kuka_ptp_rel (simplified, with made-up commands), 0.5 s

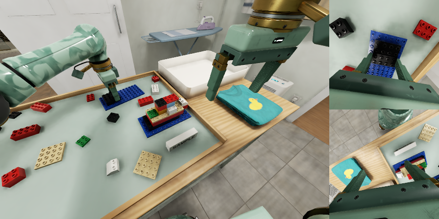R joints 139 55 -82 124 -105 136 -156, 379 -227 201, 0 0 -100, 0 100 0, 110. L joints 109 13 -84 57 130 -119 18, 657 105 44, 0 0 -100, 92 40 0, 62. Torso joints 180. Base. Head -14 46. Camera 217 -20 352, 67 -17 -72, -25 -97 0

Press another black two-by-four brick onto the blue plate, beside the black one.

R: PTP_REL {A1 0.11, A2 0.00, A3 0.01, A4 -0.04, A5 0.01, A6 0.09, A7 -0.07}
L: PTP_REL {A1 -0.06, A2 -0.28, A3 -0.03, A4 -0.56, A5 0.27, A6 -0.34, A7 -0.08}
L: GRIP(52.7)
